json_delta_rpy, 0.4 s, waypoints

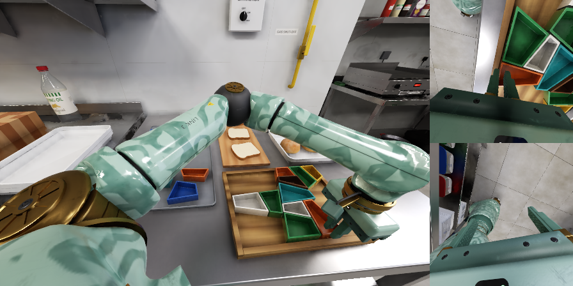R 348 -329 1087, 0 0 -100, -1 -100 0, 110. L 498 29 929, 2 2 -100, 55 83 3, 11. Base. Head 50 34. Camera 160 67 1305, 53 64 -56, 77 -64 0

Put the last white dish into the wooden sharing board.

{"right": {"position": {"x": -0.1, "y": 0.4, "z": 0.2}}, "left": {"position": {"x": -11.1, "y": 78.1, "z": 22.5}, "rotation": {"roll": 0.1, "pitch": 0.1, "yaw": 1.8}, "grip": 0.14}, "base": {"forward": 0.2, "left": 0.1, "turn_left": 0.0}}
